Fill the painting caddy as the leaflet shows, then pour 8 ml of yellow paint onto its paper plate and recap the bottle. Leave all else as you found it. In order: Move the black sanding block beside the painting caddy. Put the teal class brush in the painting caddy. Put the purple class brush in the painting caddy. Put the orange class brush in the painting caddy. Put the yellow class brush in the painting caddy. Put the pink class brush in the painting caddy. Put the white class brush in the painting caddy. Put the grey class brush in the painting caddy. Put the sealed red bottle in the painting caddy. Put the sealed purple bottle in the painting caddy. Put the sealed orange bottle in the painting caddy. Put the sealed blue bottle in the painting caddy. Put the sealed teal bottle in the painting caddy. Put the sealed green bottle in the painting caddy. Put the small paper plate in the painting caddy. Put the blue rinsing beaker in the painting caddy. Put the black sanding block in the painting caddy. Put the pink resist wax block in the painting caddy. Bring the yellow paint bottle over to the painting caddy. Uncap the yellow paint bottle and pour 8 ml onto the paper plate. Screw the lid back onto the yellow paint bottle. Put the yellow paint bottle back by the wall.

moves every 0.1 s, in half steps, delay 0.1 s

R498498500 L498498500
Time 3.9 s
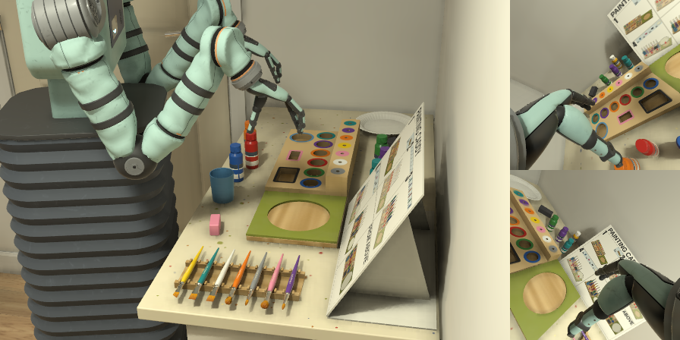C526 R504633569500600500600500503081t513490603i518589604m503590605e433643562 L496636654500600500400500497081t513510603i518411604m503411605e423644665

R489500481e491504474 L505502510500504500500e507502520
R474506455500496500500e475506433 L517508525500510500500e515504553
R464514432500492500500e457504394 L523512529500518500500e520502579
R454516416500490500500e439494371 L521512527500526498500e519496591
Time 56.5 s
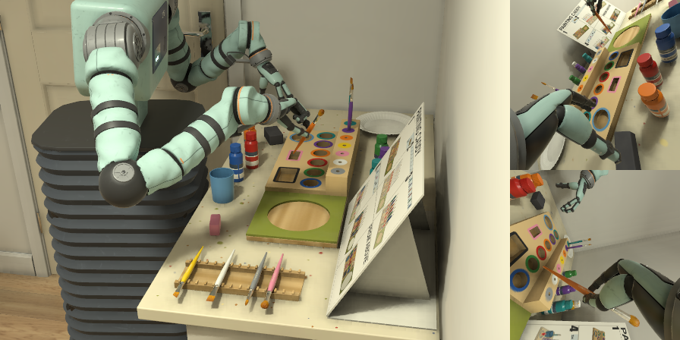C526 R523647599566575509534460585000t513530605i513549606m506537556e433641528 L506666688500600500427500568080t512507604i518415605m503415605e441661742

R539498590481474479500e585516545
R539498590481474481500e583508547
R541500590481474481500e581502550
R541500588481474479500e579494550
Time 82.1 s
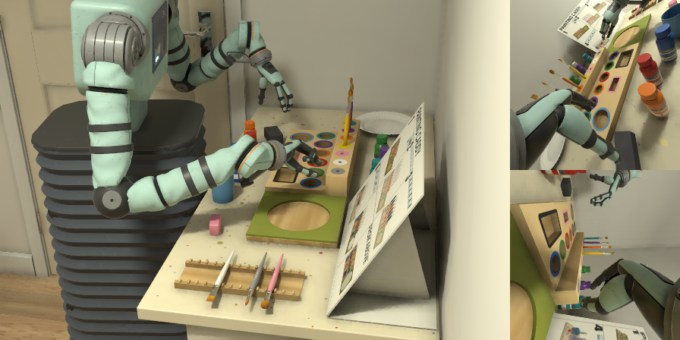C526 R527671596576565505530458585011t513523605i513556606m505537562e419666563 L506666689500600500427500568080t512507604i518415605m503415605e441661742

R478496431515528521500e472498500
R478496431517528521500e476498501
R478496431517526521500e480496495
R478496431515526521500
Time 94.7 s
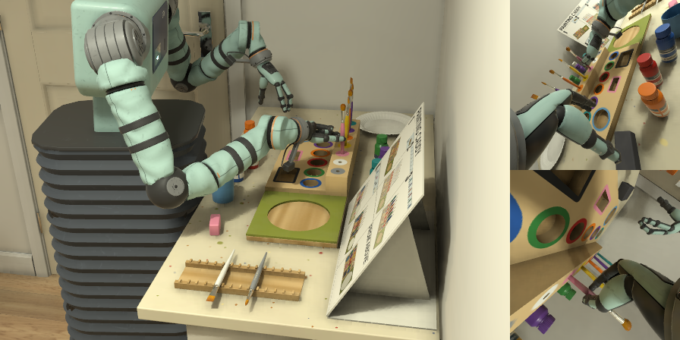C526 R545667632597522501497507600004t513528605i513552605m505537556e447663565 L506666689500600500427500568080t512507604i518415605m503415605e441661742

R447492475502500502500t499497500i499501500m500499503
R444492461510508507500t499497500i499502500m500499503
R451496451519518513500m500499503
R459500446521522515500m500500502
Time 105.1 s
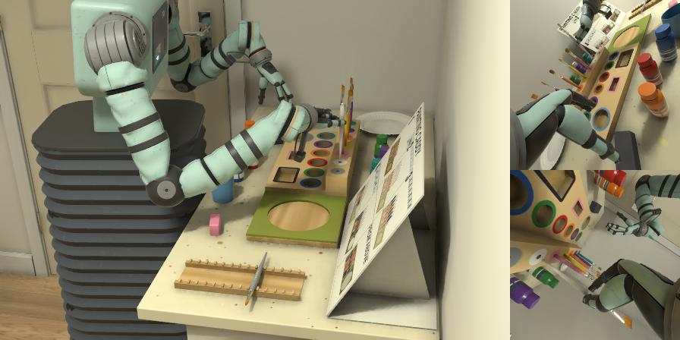C526 R543651620592526528471500596000t513530604i514548605m506537556e446665570 L506666689500600500427500568080t512507604i518415605m503415605e441661742

R496500500502500498500
R496502500502500496500
R496500498
hold
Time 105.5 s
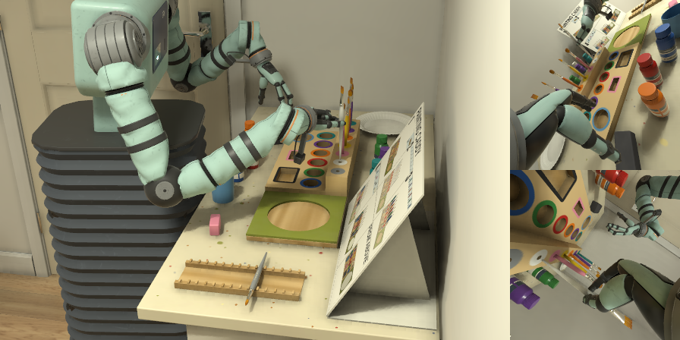C526 R543652620593525528471500596000t513530604i514548605m506537556e445665571 L506666689500600500427500568080t512507604i518415605m503415605e441661742

hold
hold
R498502500502500498500
R498508500
R498508500
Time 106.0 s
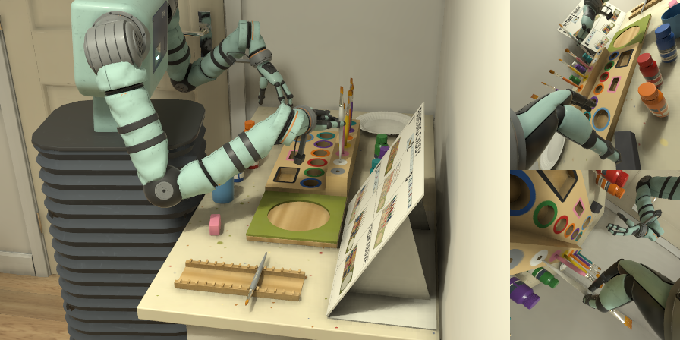C526 R543652620593524528471499596000t513530604i514548605m506537556e444665571 L506666689500600500427500568080t512507604i518415605m503415605e441661742

R498506500
R498504500
Rt502506498i501496499
hold
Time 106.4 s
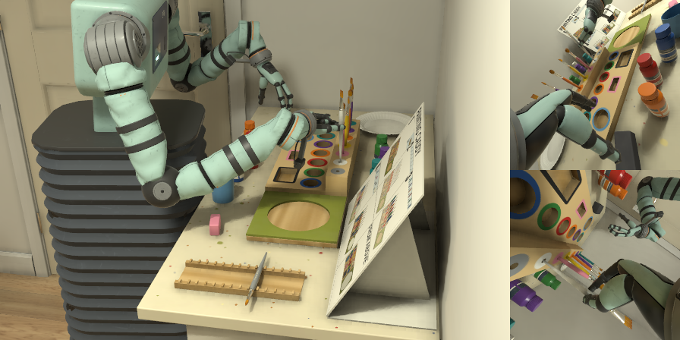C526 R543654620593524528471499596000t513530604i514548605m506537556e443666571 L506666689500600500427500568080t512507604i518415605m503415605e441661742

R498496500
R498498500
R498506500t500504499i500494498
R498516500
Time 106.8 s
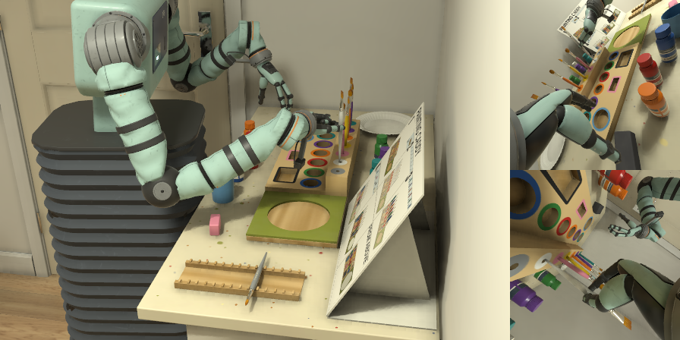C526 R543654620593524528471499596000t514530604i514549606m506537556e443666571 L506666689500600500427500568080t512507604i518415605m503415605e441661742

R498522500
R498522500e494500494
R498526498e495498484
R498530498
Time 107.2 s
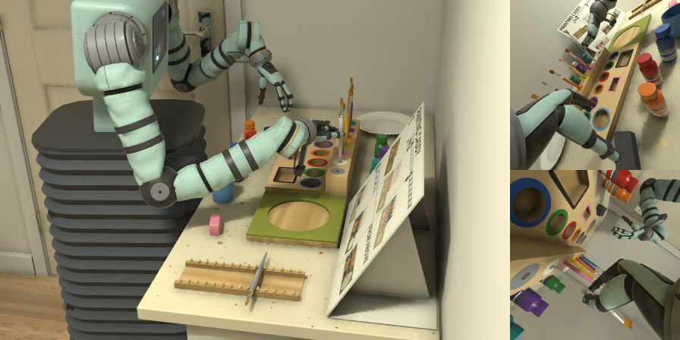C526 R543659620593524528471499596000t513530604i513549605m506537556e442666571 L506666689500600500427500568080t512507604i518415605m503415605e441661742

R498530498
R498528500
R498516500
hold
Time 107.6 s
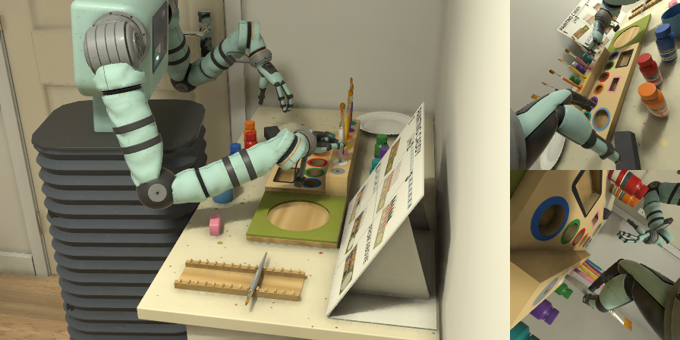C526 R543666620593524529471499596000t513530604i513549605m506537556e440666571 L506666689500600500427500568080t512507604i518415605m503415605e441661742

hold
hold
R498498500t500502499i500498499
R498500500t499500500i500499500
R498498500t500499500i500501500
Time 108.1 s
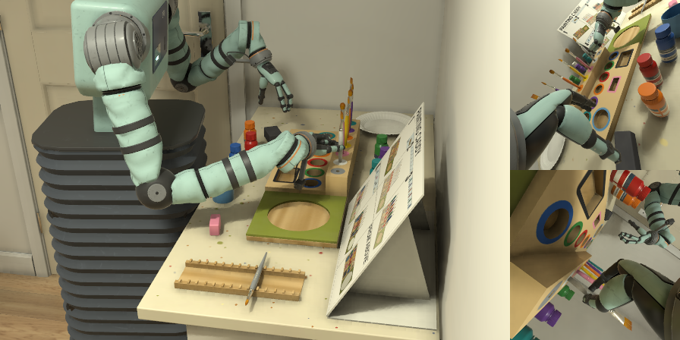C526 R543667620593524528471499596000t513530604i513549605m506537556e440667571 L506666689500600500427500568080t512507604i518415605m503415605e441661742

R498496500t501498500i500502500
R498494500t501498500i500503500
R494492496t500497500
R473492479t500496500i500505500m500500502
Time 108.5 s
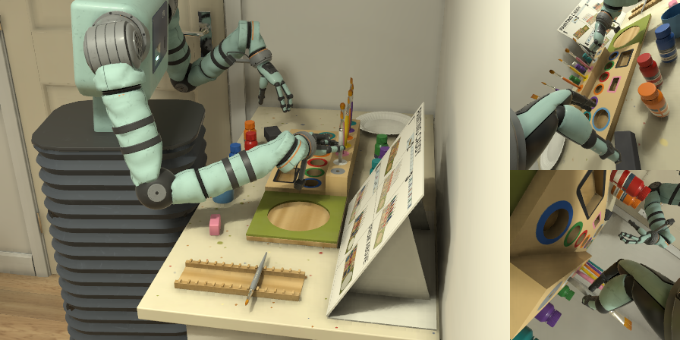C526 R543667620593524528471499596004t513528604i513551605m506537556e440667571 L506666689500600500427500568080t512507604i518415605m503415605e441661742

R452490463500502502500t500498500i500503500
R451492455509508510500t500498500i500503500
R463496454517516517500m500500502
R471500454521520521500i499501500
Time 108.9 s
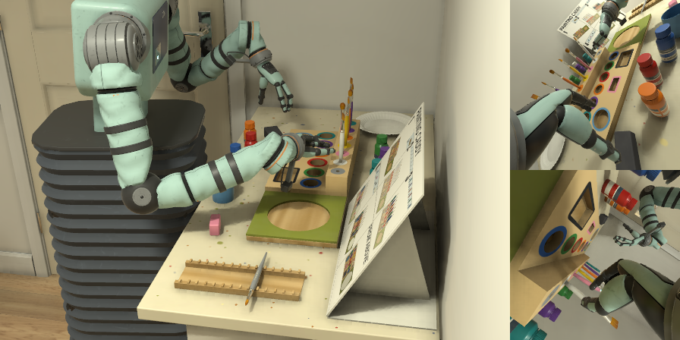C526 R535666613593526526474496596009t513525604i513555605m506537558e432667566 L506666689500600500427500568080t512507604i518415605m503415605e441661742

R475500453521522521500t500499500m500500502e458502498
R475500453521522523500e460502500
R475500451521522523500m499500502e464498496
R477502449521522521500e465496492
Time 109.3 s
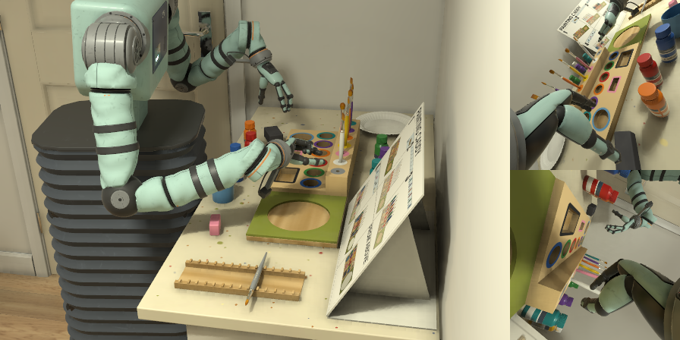C526 R529667603591538517492477597010t513524604i513556605m506537560e422667565 L506666689500600500427500568080t512507604i518415605m503415605e441661742

R477502451521520521500m500500502e468496494
R477502451519520523500
R479502451519522523500m500500501
R479502451521522521500
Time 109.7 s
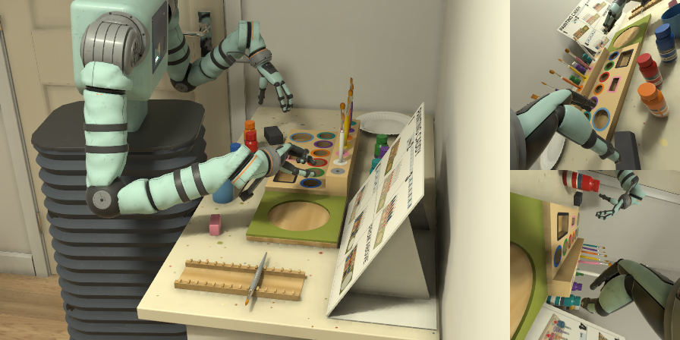C526 R524668591585552510512462592010t513523604i512556605m505536562e415666563 L506666689500600500427500568080t512507604i518415605m503415605e441661742

R479502449521522521500
R479502449519522523500
R479502451519522523500e478494493
R479500451521520521500e480494493
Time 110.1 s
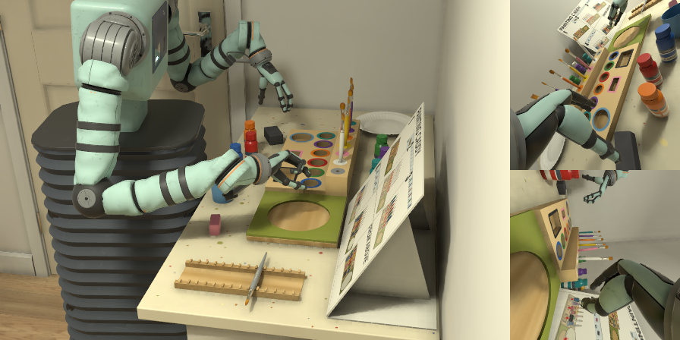C526 R519670580576565505535452581010t513523604i512556605m505536562e408664560 L506666689500600500427500568080t512507604i518415605m503415605e441661742

R477502449521520523500e479490489
R479502449519522523500
R479502449519522521500
R479502449519522523500
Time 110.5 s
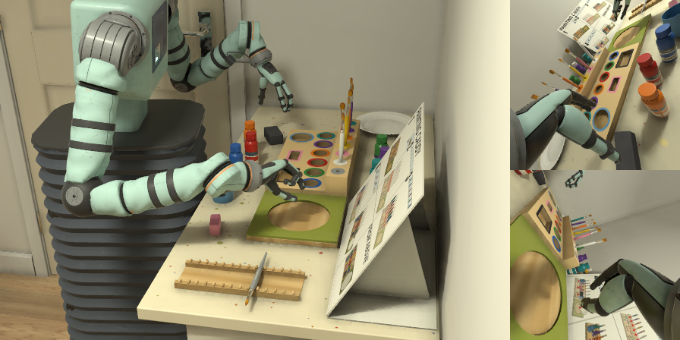C526 R514671569565576505555448566010t513523604i512556605m505536562e404662558 L506666689500600500427500568080t512507604i518415605m503415605e441661742

R479500449519522523500
R479502449521522523500
R479502449521522521500e489488481
R479502449519520521500e491488480
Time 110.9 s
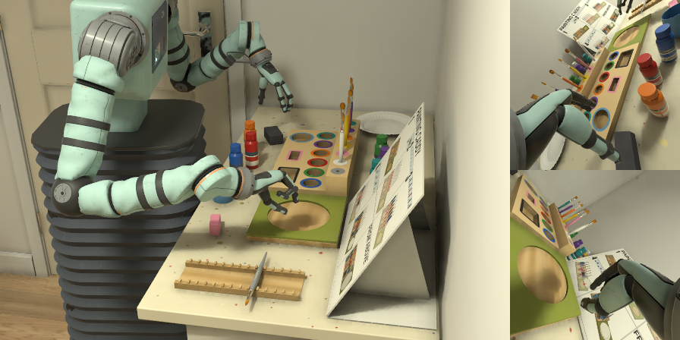C526 R510672557552585509573451546010t513523604i512556605m505536562e401659553 L506666689500600500427500568080t512507604i518415605m503415605e441661742

R479502449519520523500
R479502449519522523500
R479502449519522523500
R479502449519522523500
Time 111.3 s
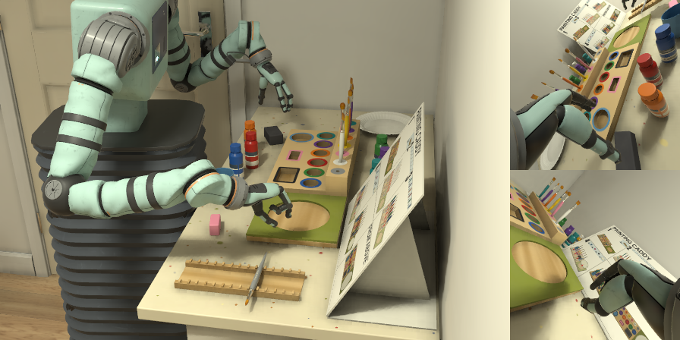C526 R505674546538591516587459526010t513523604i512556605m505536562e399655548 L506666689500600500427500568080t512507604i518415605m503415605e441661742

R477504449519522523500
R479504449519522521500
R479502449521520521500e501478474
R479506449521520523500e503476474
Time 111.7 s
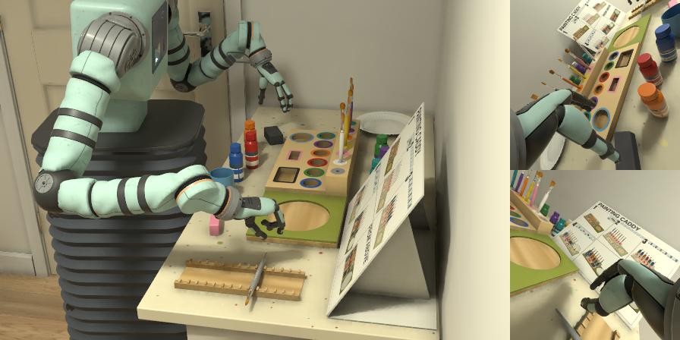C526 R500675535526593525596472505010t513523604i512556605m505536562e397649541 L506666688500600500427500568080t512507604i518415605m503415605e441661742

R479508449519522523500e502474472
R479512451519522523500e503476474
R479518453517520523500e507480478
R486524467513516517500
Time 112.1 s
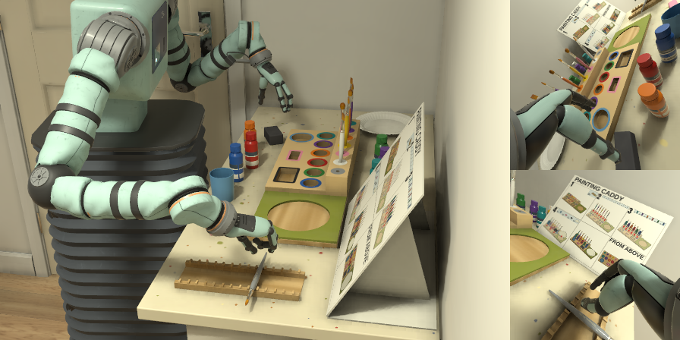C526 R495678524515591538598490486010t513523604i512556605m505536562e398644535 L506666688500600500427500568080t512507604i518415605m503415605e441661742

R491528480509510510500
R496518492504504506500
hold
R498496502
